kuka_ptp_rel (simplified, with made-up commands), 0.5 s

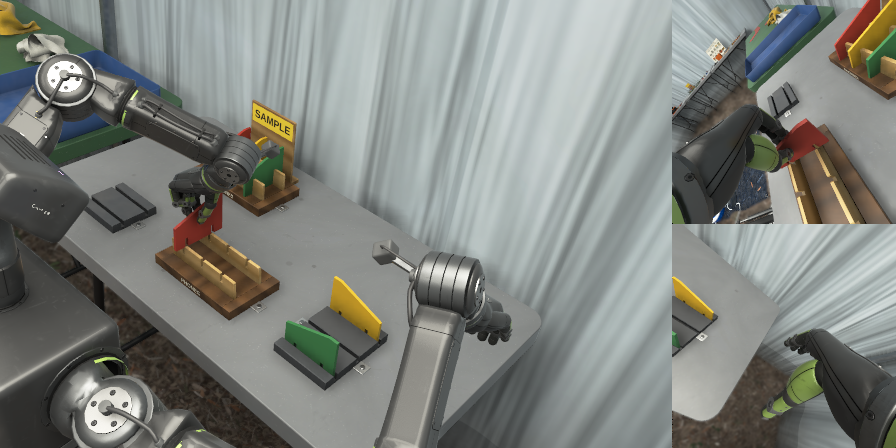R joints 112 81 -71 100 -92 95 -161, 417 -444 244, 0 -1 -100, 100 -1 0, 96, tips 15 -12 123, 21 106 124, 4 106 125, -13 107 122, -28 104 102. L joints 124 12 -122 89 106 -108 149, 472 148 118, -2 7 -100, -2 -100 -7, 0, tips 14 -38 124, 22 -53 125, 5 -54 125, -10 -43 56, -22 -42 51. Torso joints 243. Base. Camera -253 -701 945, 65 47 -60, 64 -76 11

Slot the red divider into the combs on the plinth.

R: PTP_REL {A1 0.01, A2 -0.06, A3 0.00, A4 -0.01, A5 -0.02, A6 0.03, A7 0.03}
L: PTP_REL {A1 -1.05, A2 -0.14, A3 -0.28, A4 0.07, A5 -0.22, A6 0.44, A7 0.34}
L: GRIP(0.0)
